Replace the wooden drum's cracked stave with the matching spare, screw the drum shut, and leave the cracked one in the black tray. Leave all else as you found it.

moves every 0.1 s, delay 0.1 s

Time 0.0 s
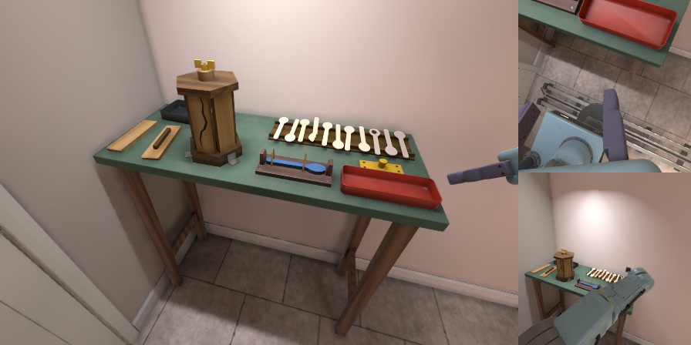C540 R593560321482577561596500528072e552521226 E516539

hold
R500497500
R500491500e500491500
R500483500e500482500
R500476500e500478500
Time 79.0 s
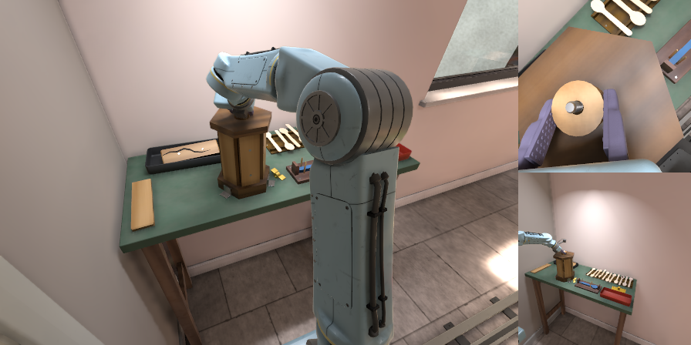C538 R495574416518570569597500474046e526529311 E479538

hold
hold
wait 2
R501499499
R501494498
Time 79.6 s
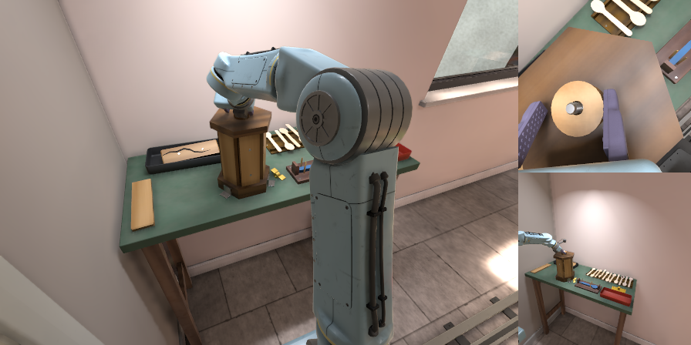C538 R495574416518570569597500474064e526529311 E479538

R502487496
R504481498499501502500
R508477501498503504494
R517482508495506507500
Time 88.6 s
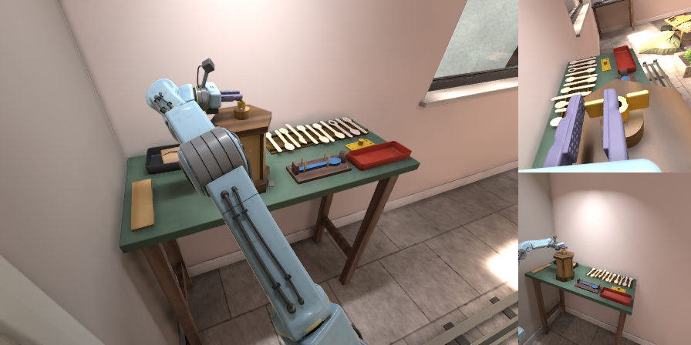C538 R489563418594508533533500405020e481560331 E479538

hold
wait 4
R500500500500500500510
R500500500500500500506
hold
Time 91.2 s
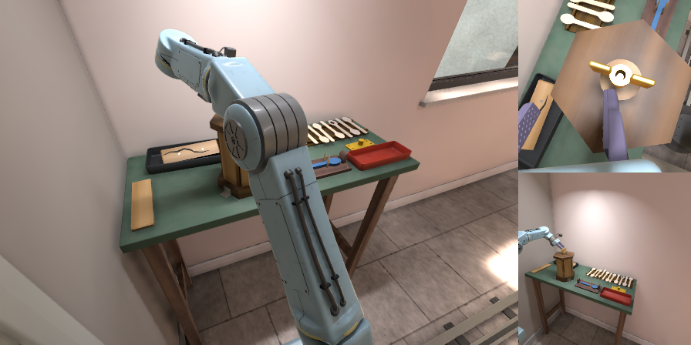C538 R482565415546574550578493438072e502541323 E479538

R500500500490489513500
R500499500492492510500
R499500506495495506500
R499501514498497502500
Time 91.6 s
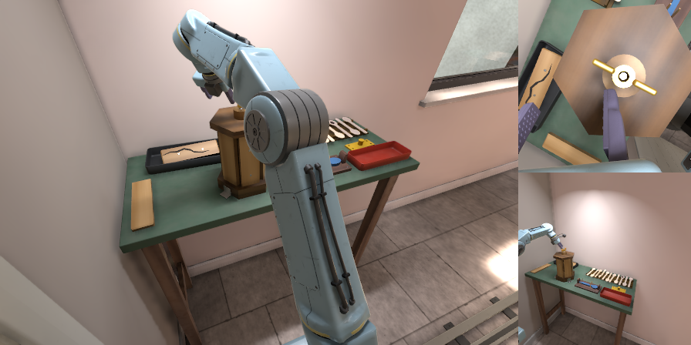C538 R482565415525586544587500451072e510540325 E479538

R502501517500498500500
R505501516500498500500
R509500512500498500500
R511500510500498500500
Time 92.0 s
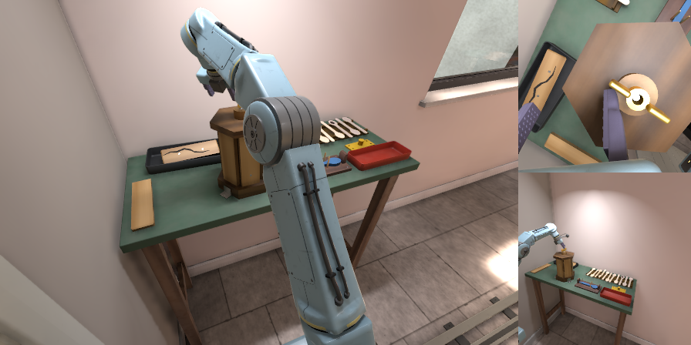C538 R483565422523587544589500454072e509544331 E479538

R514500507500497500500
R516500503
R517500498501498500500
R517500493501497499500
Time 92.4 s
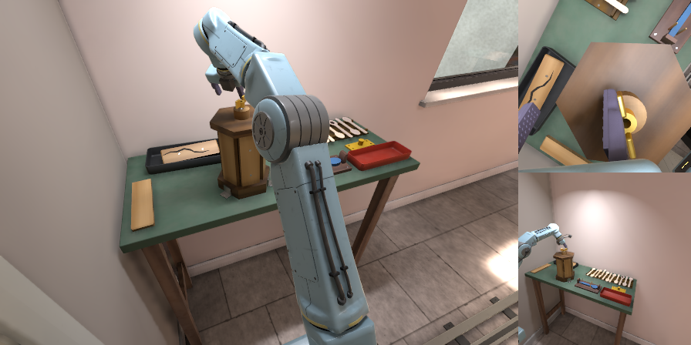C538 R489565424521587545590500457072e512544331 E479538

R516500486
R511500480500498500500
R501500475500497500500e513483477
R490500474500498500500
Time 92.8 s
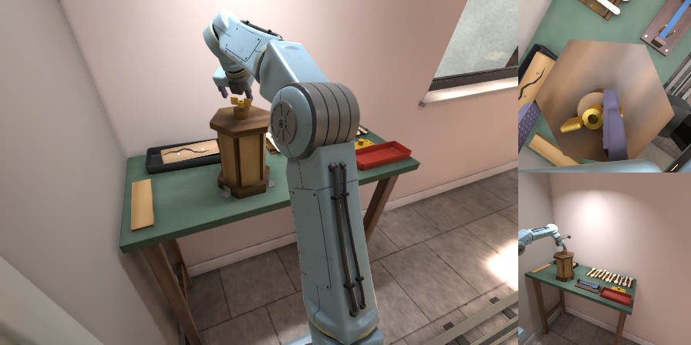C538 R495566417520586546592500460072e519537323 E479538

R480500482500498500500
R472500493499498500500
R473501507499498500500
R479501519500497501500
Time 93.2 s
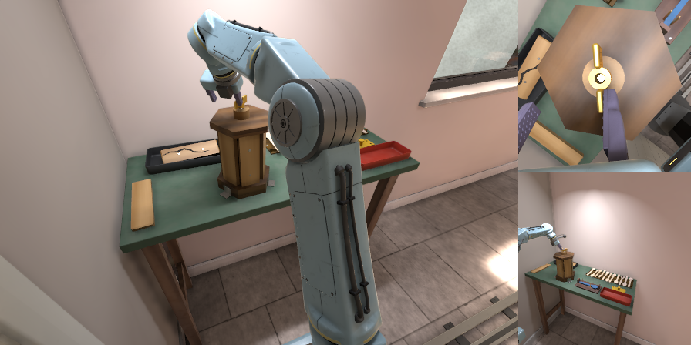C538 R486565412519587546593499463072e518534319 E479538

R491501526
R505501528500498500500
R516501522500497500500
R523500513500497500500
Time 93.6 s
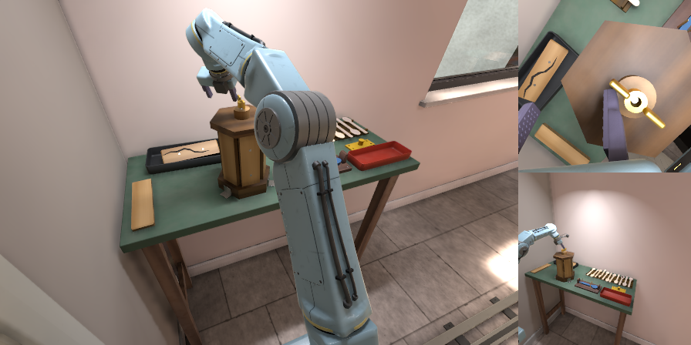C538 R484566422517587547594500467072e514541328 E479538

R522499503501498500500
R517500497501498500500
R511500496
R506500498
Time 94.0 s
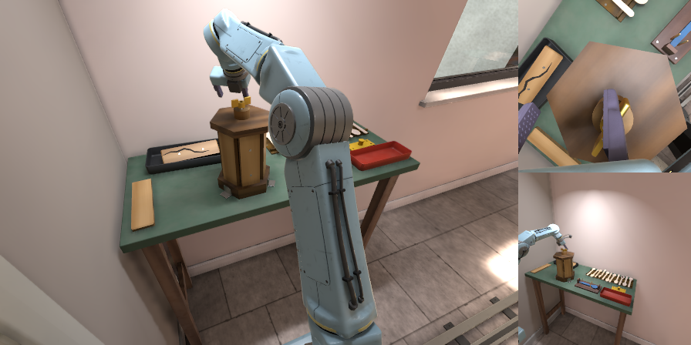C538 R492566423515587548595500470072e519540328 E479538

hold
hold
R502500495500499500500
R504500490
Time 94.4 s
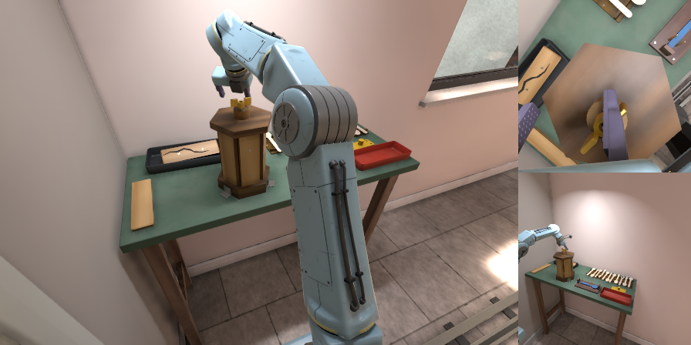C538 R493566423515587548595500470072e520539327 E479538

R504500484
R502500480500499500500
R494500478
R484500478
